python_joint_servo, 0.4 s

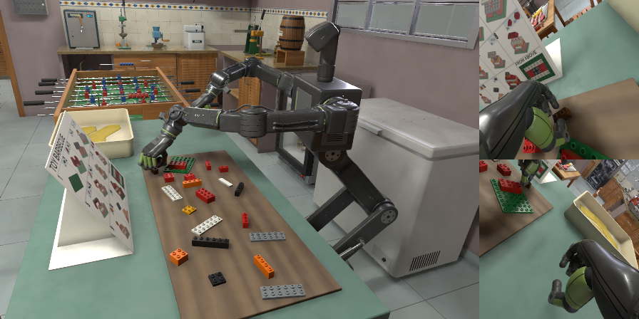R joints 109 63 -107 116 75 -56 40, 487 -227 87, 0 0 -100, 94 34 0, 13, tips 17 27 107, 17 67 108, 6 43 74, -10 40 67, -22 39 60. L joints 90 7 -97 51 58 -74 79, 683 84 22, 0 -1 -100, -88 -47 1, 10, tips 17 -29 106, 18 -65 107, 6 -44 74, -10 -40 66, -21 -39 59. Torso joints 343. Base. Camera 606 1221 581, -19 -89 -42, -98 19 4
right.servo_j([1.908, 1.095, -1.869, 2.031, 1.302, -0.978, 0.702])
right.gripper.move(0.013)
right.move_thumb(0.017, 0.027, 0.107)
right.move_index(0.017, 0.067, 0.108)
right.move_middle(0.006, 0.043, 0.074)
right.move_ring(-0.010, 0.040, 0.067)
right.move_little(-0.022, 0.039, 0.060)
left.servo_j([1.567, 0.126, -1.696, 0.891, 1.019, -1.292, 1.376])
left.gripper.move(0.010)
left.move_thumb(0.017, -0.029, 0.106)
left.move_index(0.018, -0.065, 0.107)
left.move_middle(0.006, -0.044, 0.074)
left.move_ring(-0.010, -0.040, 0.066)
left.move_little(-0.021, -0.039, 0.059)
torso.move(0.343)
base.move(0.000, 0.000, 0.000)

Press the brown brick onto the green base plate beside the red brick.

right.move_middle(0.006, 0.044, 0.074)
right.move_little(-0.021, 0.039, 0.059)
left.servo_j([1.556, 0.125, -1.698, 0.894, 1.010, -1.285, 1.386])
left.gripper.move(0.008)
left.move_thumb(0.017, -0.030, 0.106)
left.move_index(0.018, -0.064, 0.108)
left.move_ring(-0.010, -0.041, 0.066)
